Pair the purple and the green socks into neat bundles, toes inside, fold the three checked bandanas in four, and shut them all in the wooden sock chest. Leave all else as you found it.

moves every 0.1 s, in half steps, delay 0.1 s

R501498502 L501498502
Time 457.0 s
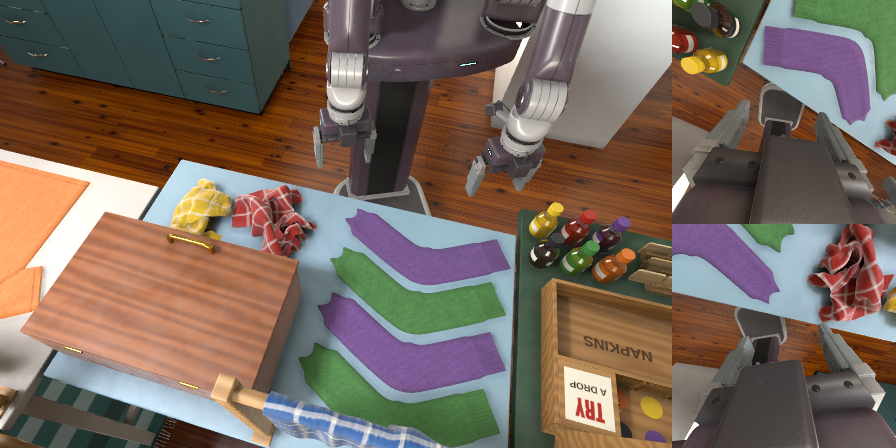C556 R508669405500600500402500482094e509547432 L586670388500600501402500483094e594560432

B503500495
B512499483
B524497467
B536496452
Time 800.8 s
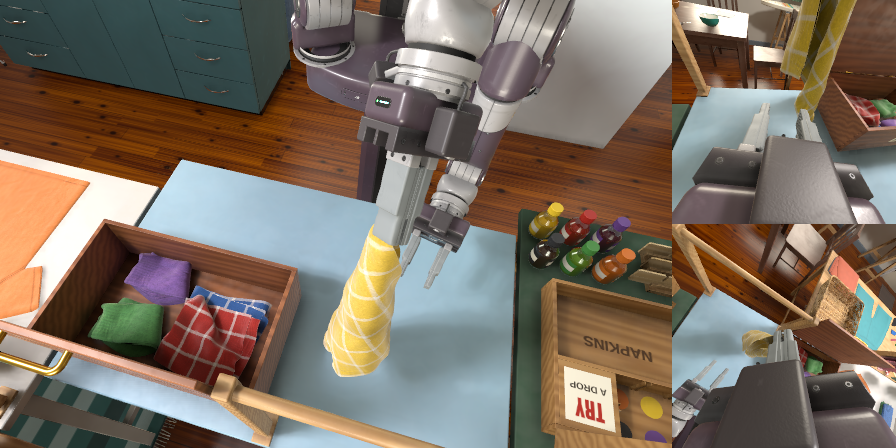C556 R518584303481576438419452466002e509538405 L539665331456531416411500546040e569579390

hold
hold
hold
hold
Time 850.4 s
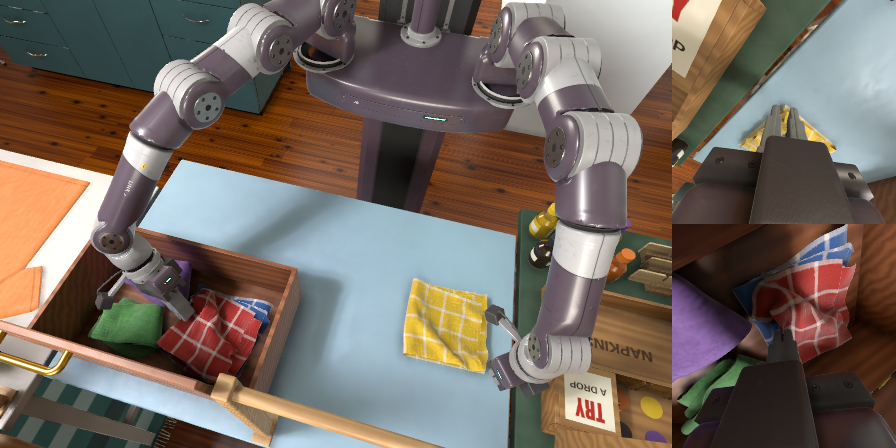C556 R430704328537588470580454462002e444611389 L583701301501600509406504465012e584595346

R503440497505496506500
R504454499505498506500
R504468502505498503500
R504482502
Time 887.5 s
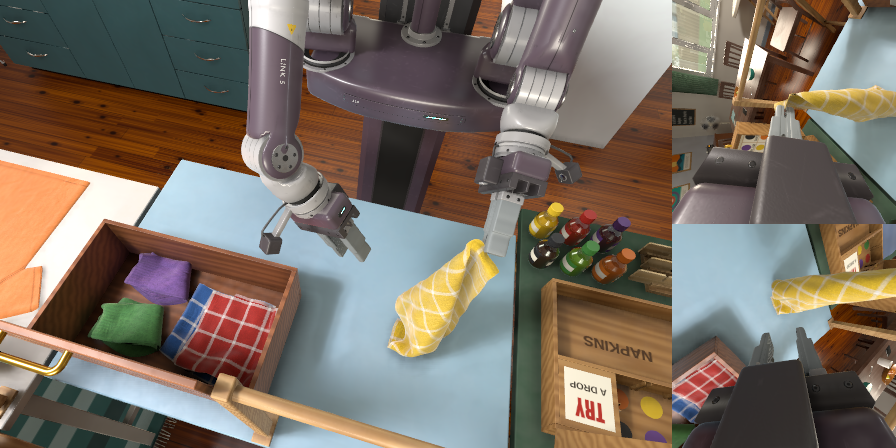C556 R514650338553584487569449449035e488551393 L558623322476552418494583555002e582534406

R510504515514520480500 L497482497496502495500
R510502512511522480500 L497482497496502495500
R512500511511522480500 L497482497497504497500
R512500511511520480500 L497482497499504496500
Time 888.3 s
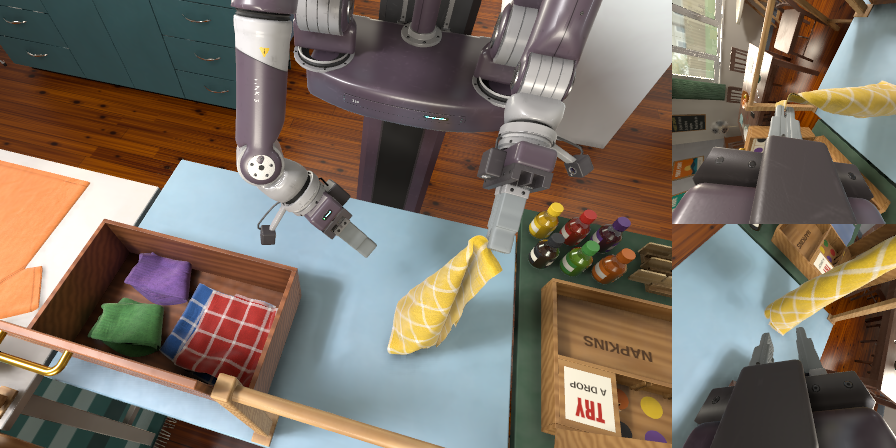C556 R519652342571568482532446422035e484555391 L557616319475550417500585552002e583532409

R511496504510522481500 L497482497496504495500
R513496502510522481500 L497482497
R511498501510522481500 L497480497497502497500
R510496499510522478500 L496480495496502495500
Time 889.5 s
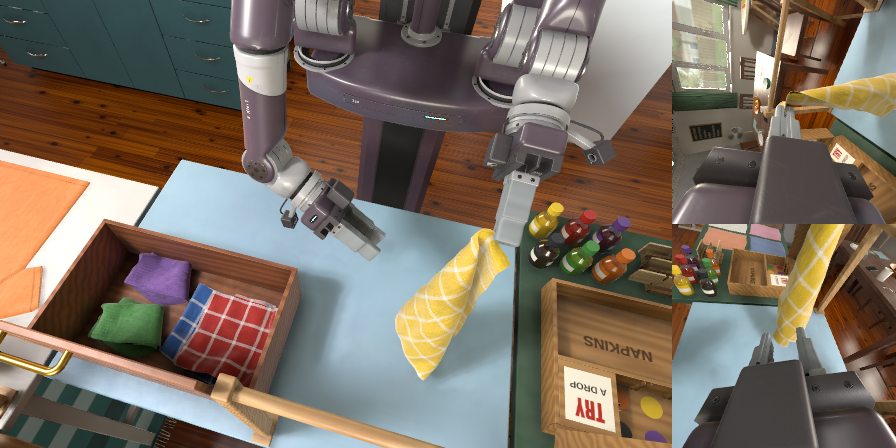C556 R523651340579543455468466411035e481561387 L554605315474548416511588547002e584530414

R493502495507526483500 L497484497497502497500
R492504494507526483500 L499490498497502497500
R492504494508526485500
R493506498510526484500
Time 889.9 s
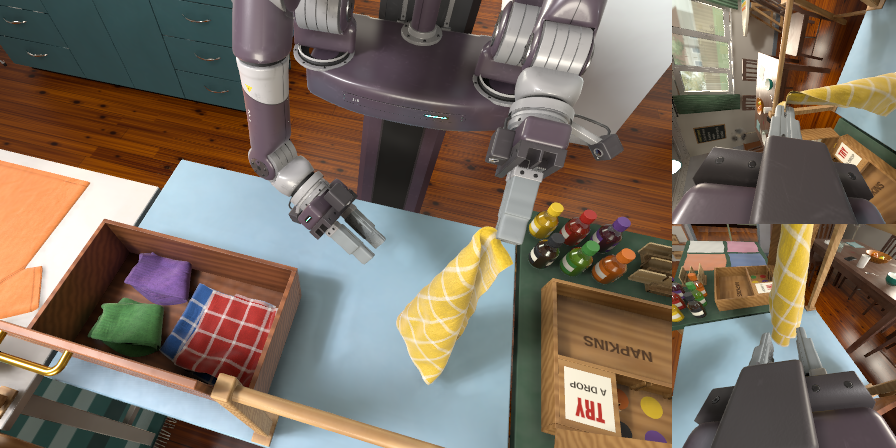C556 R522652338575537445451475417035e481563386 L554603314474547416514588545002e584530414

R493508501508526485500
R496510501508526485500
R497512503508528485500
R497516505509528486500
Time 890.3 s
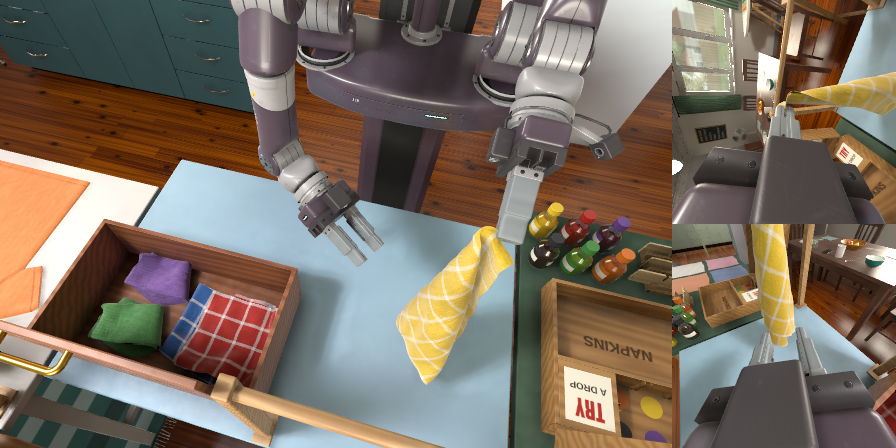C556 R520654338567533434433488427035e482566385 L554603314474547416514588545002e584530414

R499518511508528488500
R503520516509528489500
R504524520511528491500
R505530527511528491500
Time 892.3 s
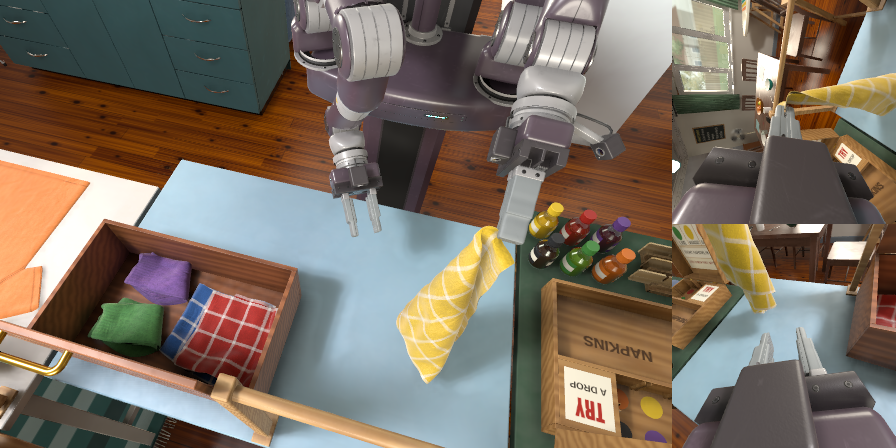C556 R520671359522543413403500475035e514584382 L554603314474548417511587547002e584529414

L498490504520486517500
L498490504521484519500
L498490504523484517500
L500492506523484517500
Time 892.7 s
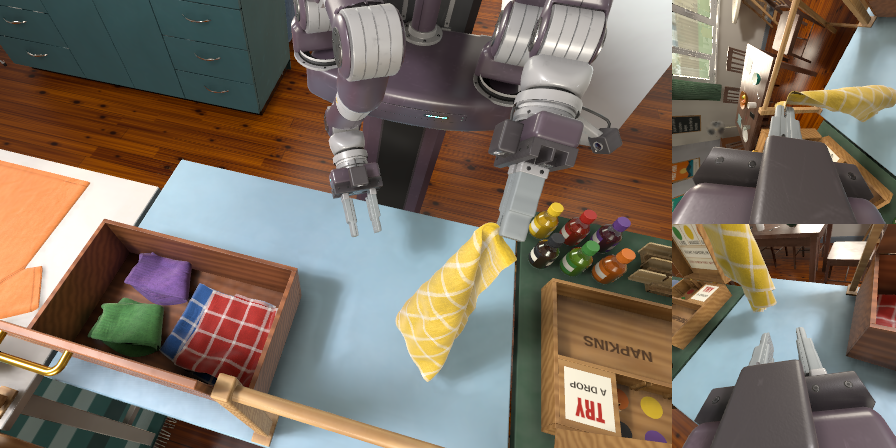C556 R520671359522543413403500475035e514584382 L554601315476557422495580560002e585528415

L501490504521482519500
L498492504520482520500
L497492505519482518500
L498492504520480517500
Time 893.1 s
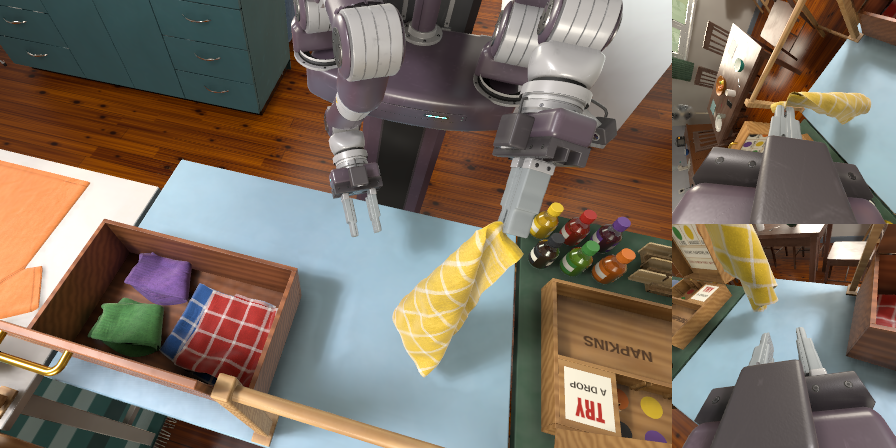C556 R520671359522543413403500475035e514584382 L553600315477566428476568569002e585528415

L500492506520478517500
L498494504519478518500
L498496504516478518500
L498494504516478518500
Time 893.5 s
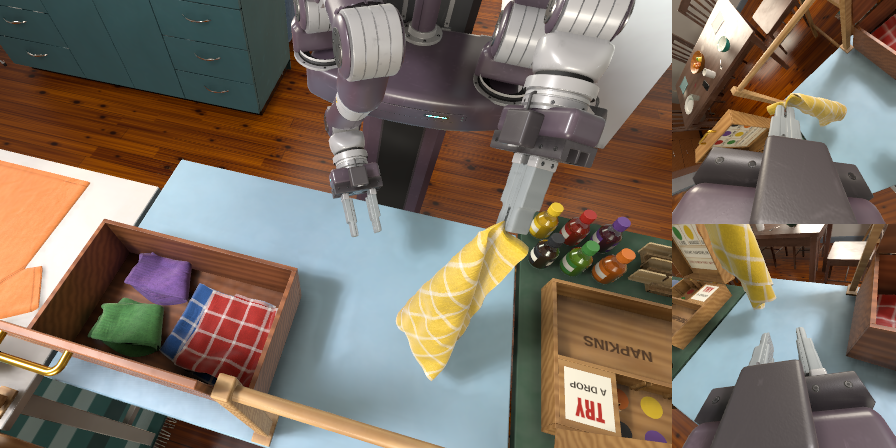C556 R520671359522543413403500475035e514584382 L553598316479572434457553573002e584528414

L498496507516478518500
L498498507514476517500
L498498504514476517500
L498496504514476517500
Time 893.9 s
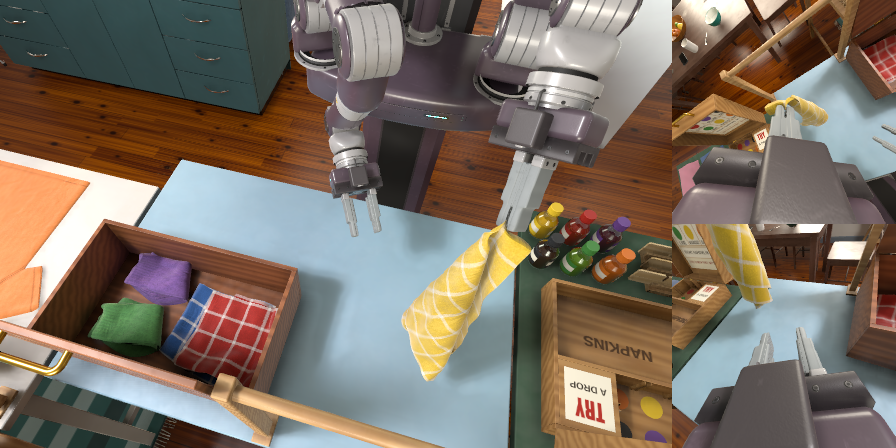C556 R520671359522543413403500475035e514584382 L553598316481577439438539569001e584528413

L498496504514476517500
L498498507516476515500
L498498507513474515500
L497498505513474515500
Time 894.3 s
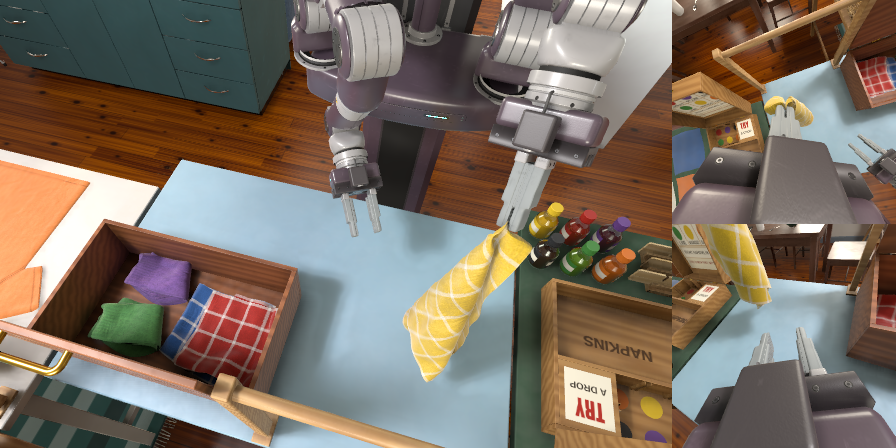C556 R520671359522543413403500475035e514584382 L553598317482581444423523559001e583528412

L497496505513474515500
L500496506513474515500
L500498506513474515500
L500498506512474514500
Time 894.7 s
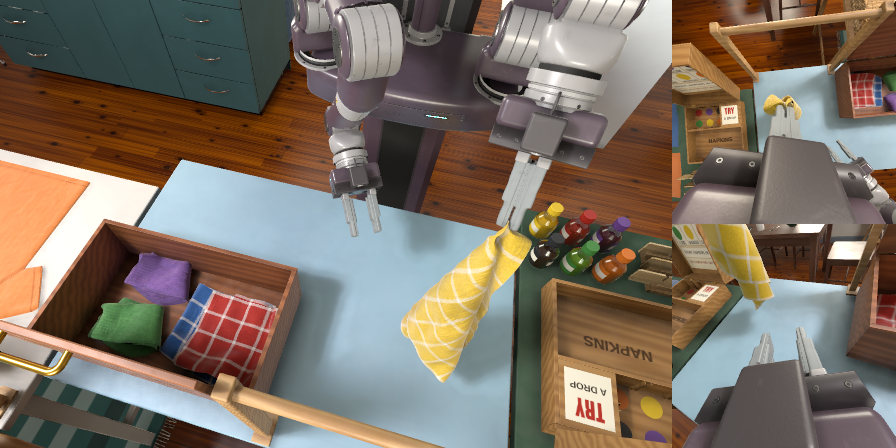C556 R520671359522543413403500475035e514584382 L552598317483584449411509544001e583528410

L497498505512472514500
L497498505512472514500
L498498504510472515500
L500498506510472515500
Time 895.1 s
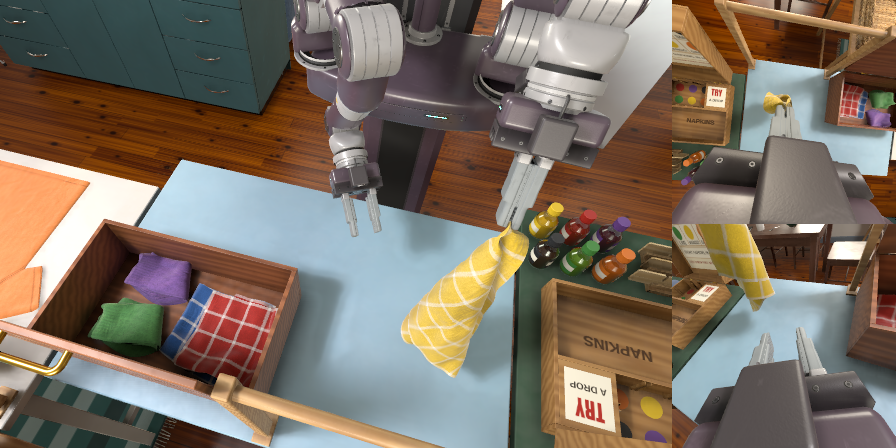C556 R520671359522543413403500475035e514584382 L552598318484587453403496526001e582528409

L500498506509472513500
L498496504509472513500
L497498505509472513500
L497498505509472513500
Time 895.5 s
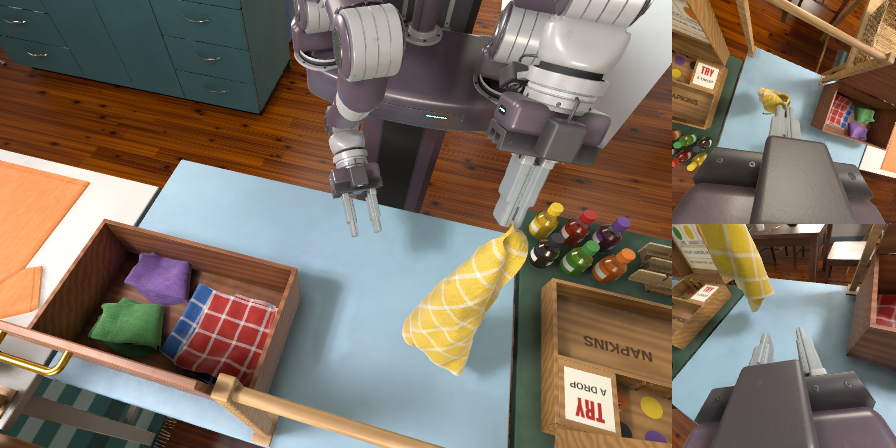C556 R520671359522543413403500475035e514584382 L552598318485588456401487507001e582528408

L498498504509472513500
L498498504508472512500
L498498504505478509500
L500498506502486506500
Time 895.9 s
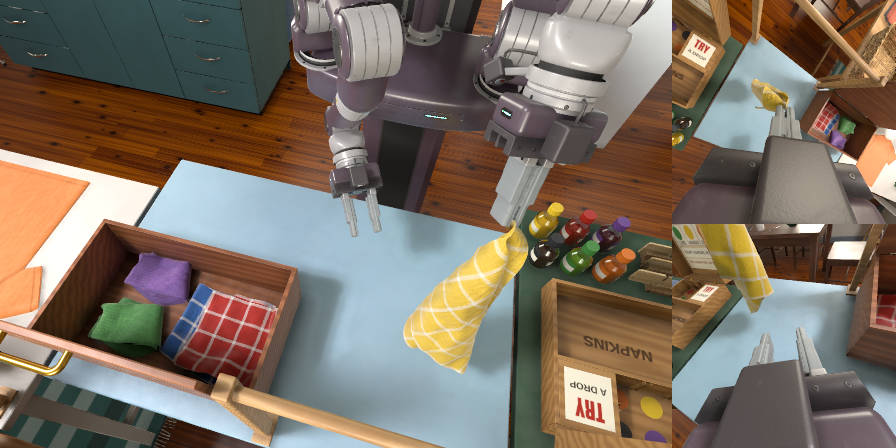C556 R520671359522543413403500475035e514584382 L551598319486590458404478485001e581529407

L501498504501494504500
L500498503
hold
hold
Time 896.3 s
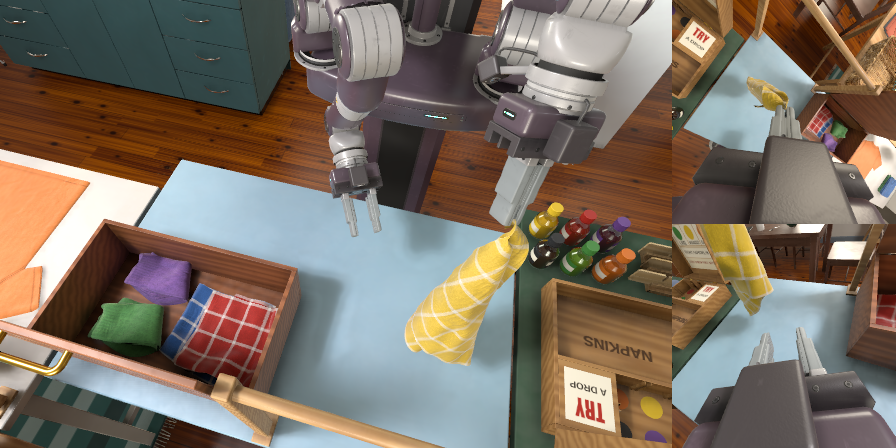C556 R520671359522543413403500475035e514584382 L551598319485590459406475479001e581529407

hold
hold
hold
hold
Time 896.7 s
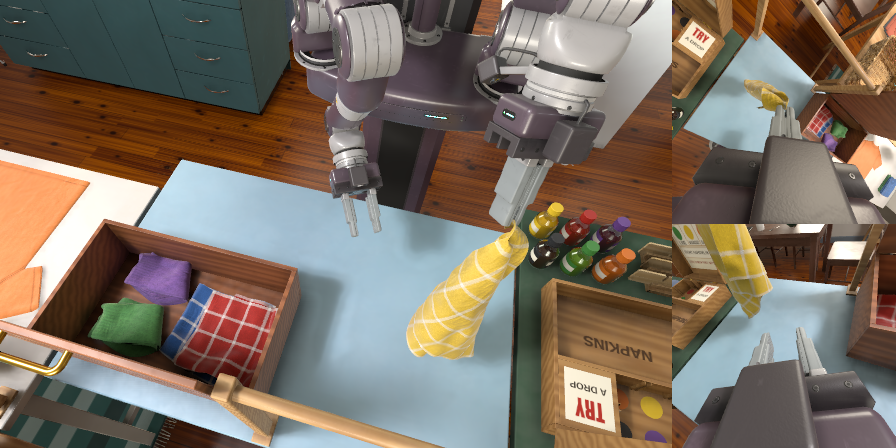C556 R520671359522543413403500475035e514584382 L551598319485590459406475479001e581529407

hold
hold
L500498503500498500500
hold
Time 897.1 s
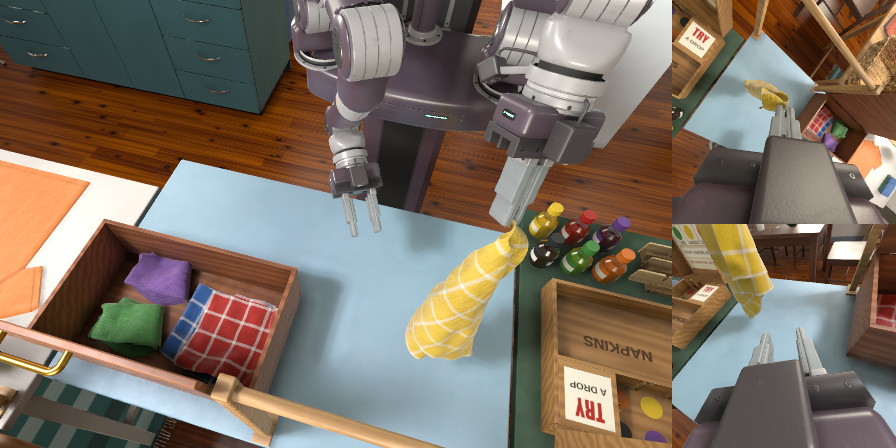C556 R520671359522543413403500475035e514584382 L551598319485590459406475479001e581529407

hold
hold
hold
hold
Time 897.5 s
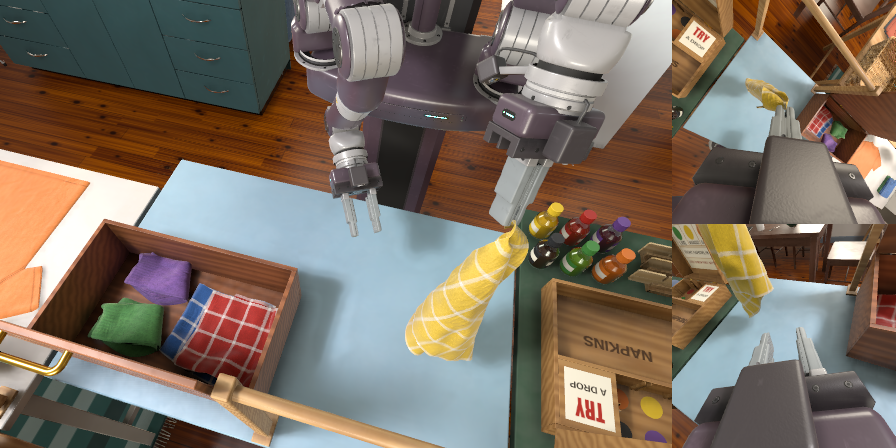C556 R520671359522543413403500475035e514584382 L551598319486590459406475478001e581529407

hold
hold
hold
hold
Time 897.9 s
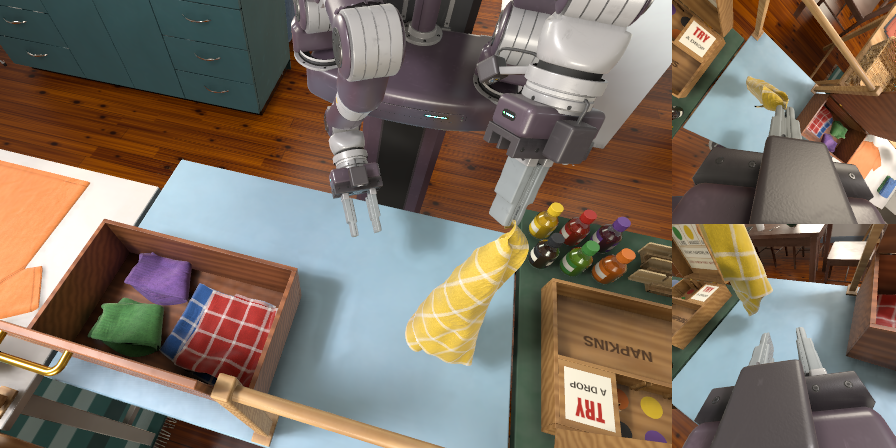C556 R520671359522543413403500475035e514584382 L551598319486590459406475478001e581529407

hold
hold
hold
hold
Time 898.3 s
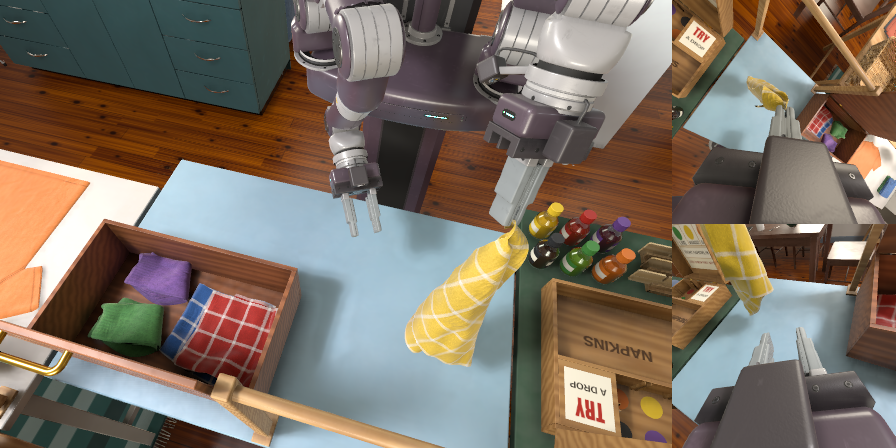C556 R520671359522543413403500475035e514584382 L551598319486590459406475478001e581529407

hold
hold
hold
hold
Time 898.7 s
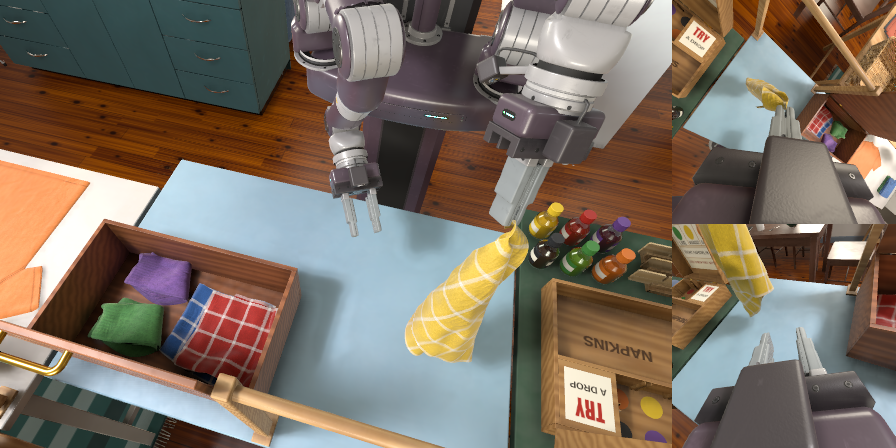C556 R520671359522543413403500475035e514584382 L551598319486590459406475478001e581529407

hold
hold
hold
hold
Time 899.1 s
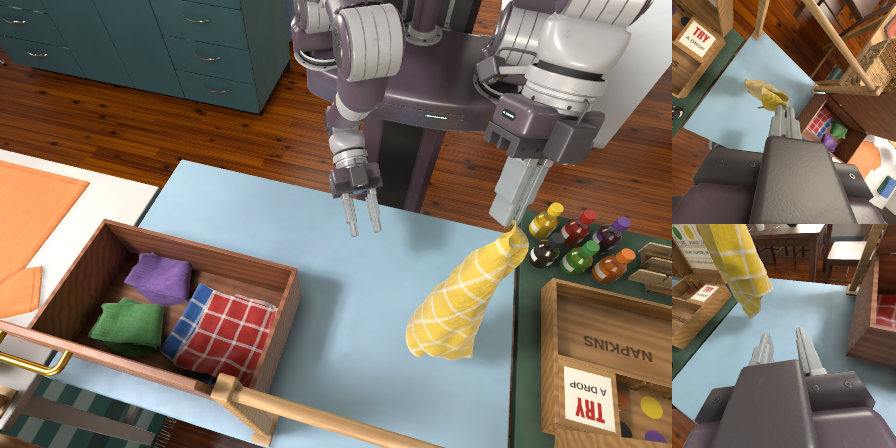C556 R520671359522543413403500475035e514584382 L551598319486590459406475478001e581529407

L497498503501498502500
R500498500 L495498504501494504500
R502496499 L491498502501486507500
R502494499497500500500 L489498502504480510500
R502492499 L486498502503478513500
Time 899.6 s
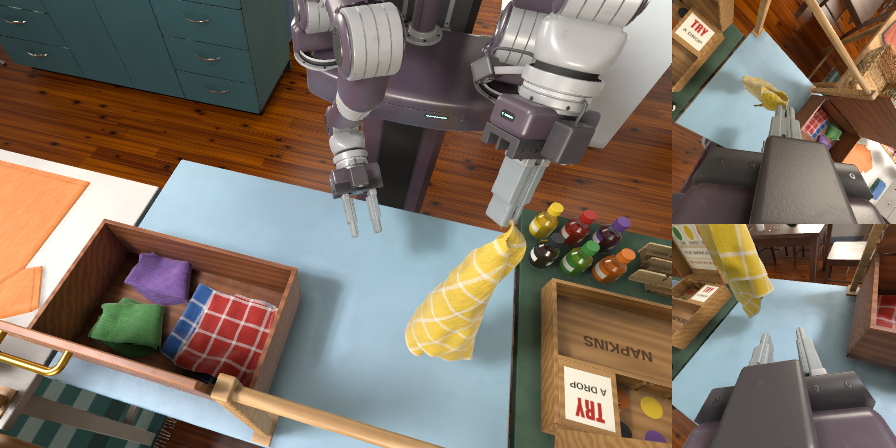C556 R520670359522543412403500475035e514583382 L550598319485590459410471469001e581529406

R500494497497500500500 L486498502503476513500
R502494496 L486498502503476513500
R503494497499500498500 L486498502503476513500
R503492497496500498500 L484498500505476515500
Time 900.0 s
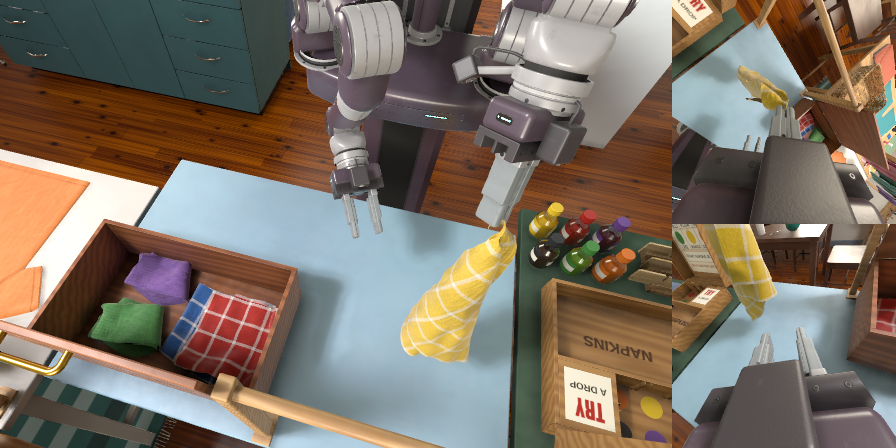C556 R520669358523542412403500475035e514583382 L547598319484590458420464453001e580529406

R502492499 L484498500505476515500
R500494497 L486498502503476513500
R500494497497498500500 L486498502503476513500
R502492499 L486498502505476515500
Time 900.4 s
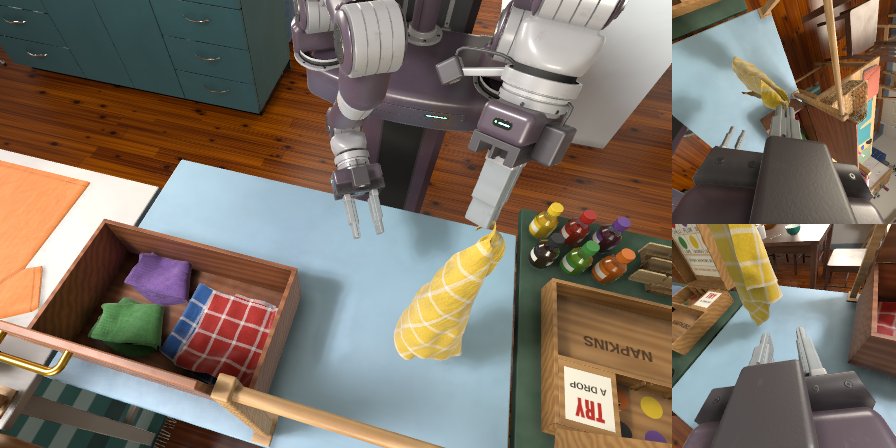C556 R521668357523540411403500474035e514582382 L544598318483589458433458438001e579529405

R502492499497500500500 L484498500505476515500
R502494496 L486498502503476513500
R502494496497500497500 L487498501503476513500
R503494497496500498500 L486496502505476515500
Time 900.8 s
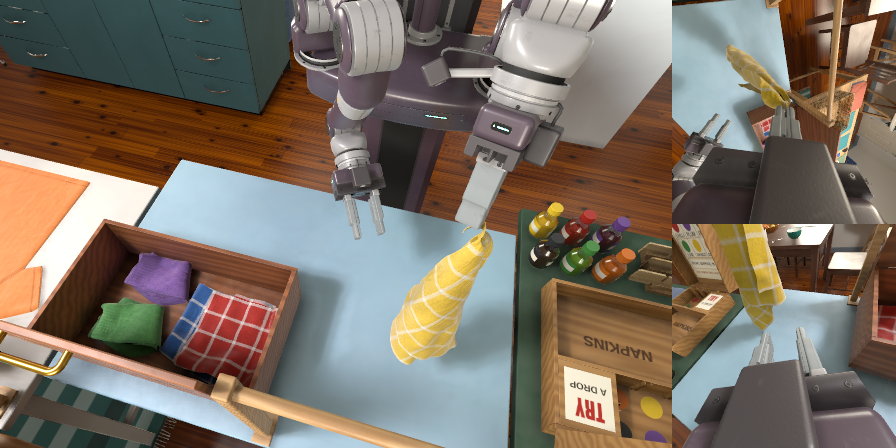C556 R521667356524538411403500474035e514582382 L541598318482589458450455426001e578530404

R502494499 L484498500505476515500
R500492497497500500500 L484498500506476513500
R502492496 L486498502506476513500
R503494497497500500500 L486498502505476515500
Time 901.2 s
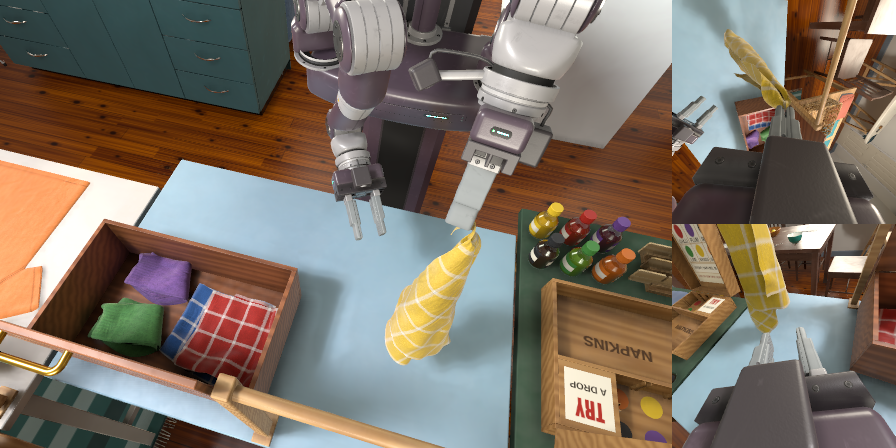C556 R522666355524536410403500474035e514581383 L537598317480589459469454417001e577530403

R503494497497500500500 L486498502503476513500
R502494499 L487496501505476512500
R502494499497500500500 L487496501505480512500
R502494499 L490498501504486510500
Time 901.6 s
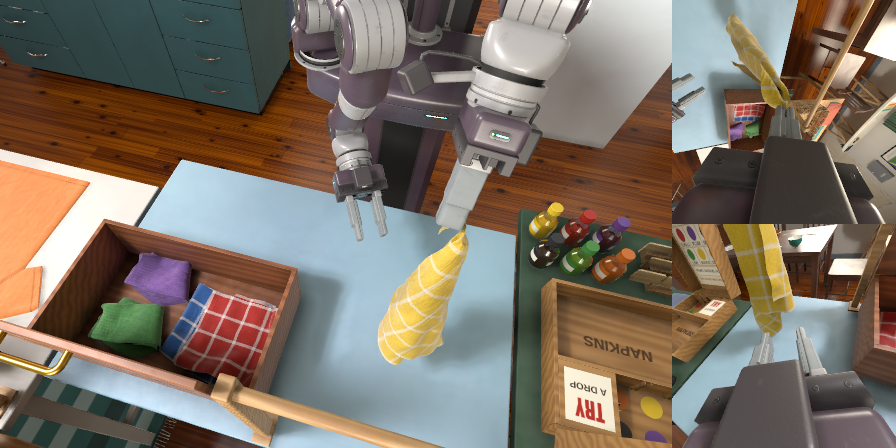C556 R522665354524535409403500475035e514581383 L535597317479588458488455411001e576530402

L494500502502490506500
hold
hold
hold
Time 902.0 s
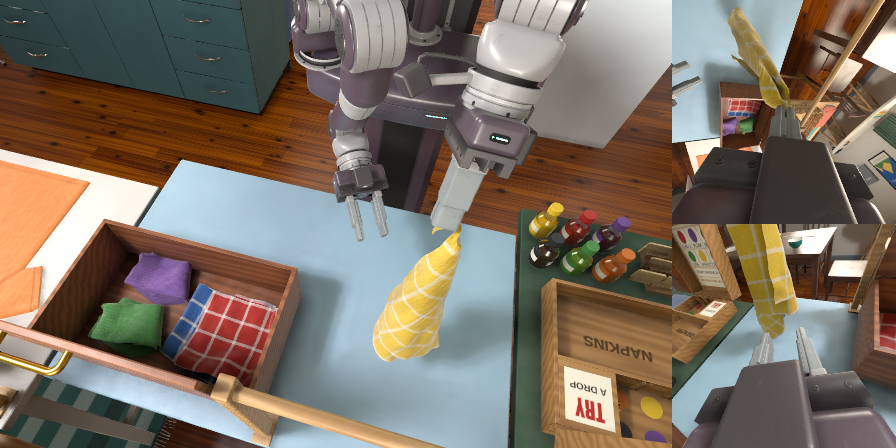C556 R522665354524534409403499475035e515581383 L534598317479588458493456410001e576531402

hold
hold
hold
hold
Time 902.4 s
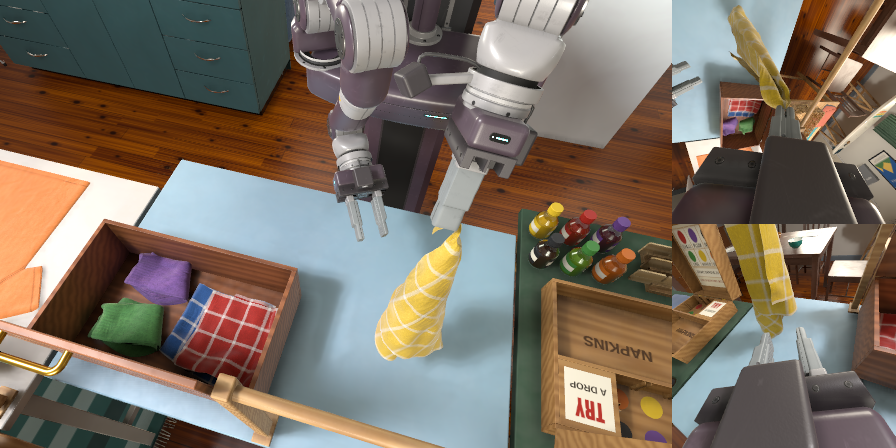C556 R522665354524534409403500475035e515581383 L534598317479588458493456410001e576531402

hold
hold
hold
hold
hold
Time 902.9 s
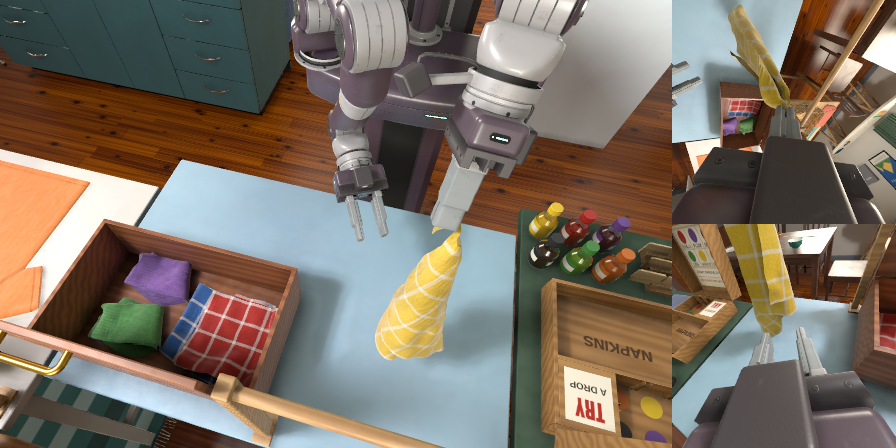C556 R522665354524534409403500475035e515581383 L534598317479588458493456410001e576531402

hold
hold
hold
hold
R508498493499504498500
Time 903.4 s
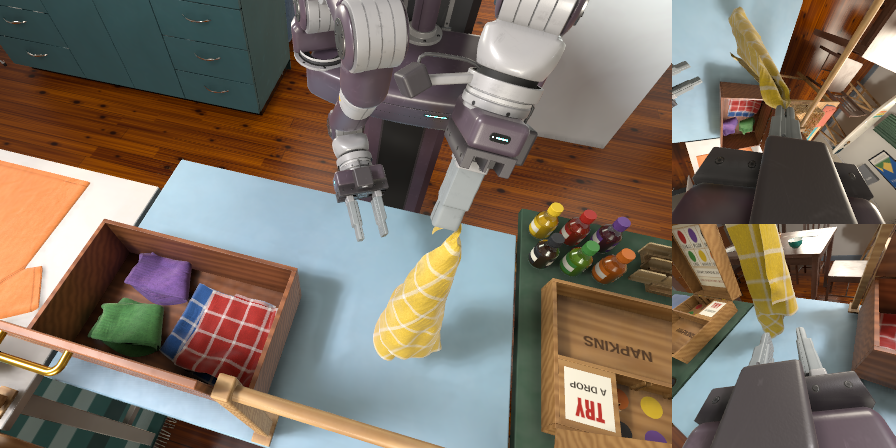C556 R522665354524534409403500475035e515581383 L534598317479588458493456410001e576531402

R518498484499510498500
R532496470497520500500
R539496456494530500500
R536496447494536500500
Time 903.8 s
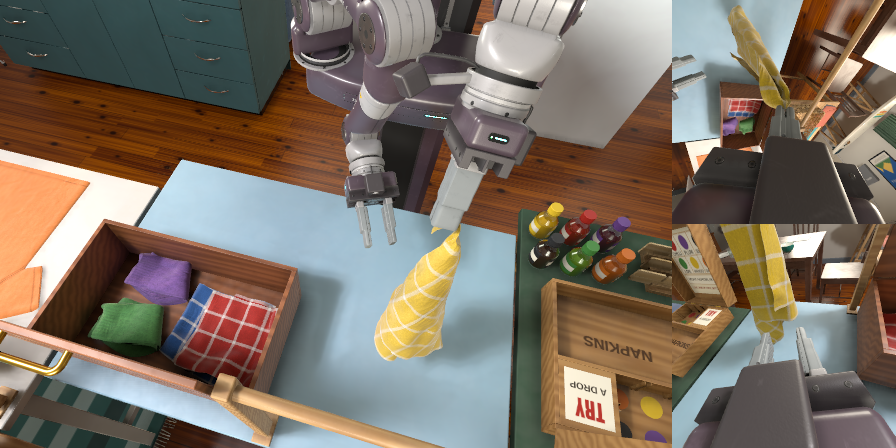C556 R527665348515532407401500484035e523580386 L534598317479588458493456410001e576531402

R528496444496538498500
R515498442496532498500
R503500439497524500500
R492504436497516500500
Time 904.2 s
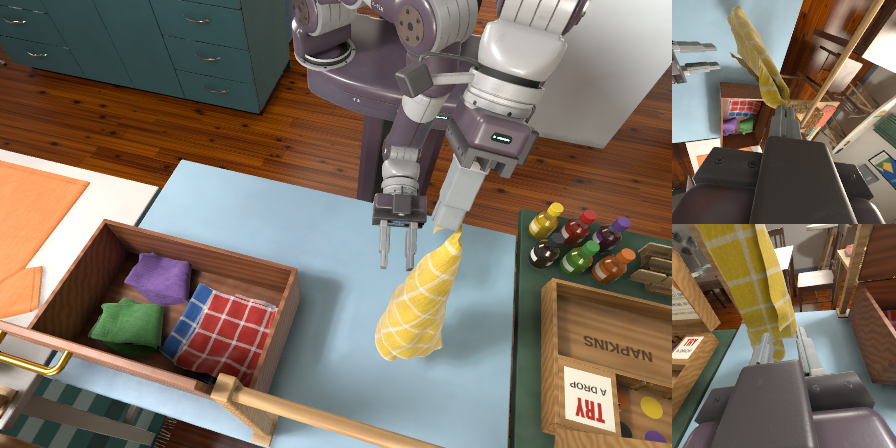C556 R532665334490528405400500510035e537579390 L534598317479588458493456410001e576531402

R487508437497512500500
R488508452498508501500
R489504469500504500500
R494500487500502500500
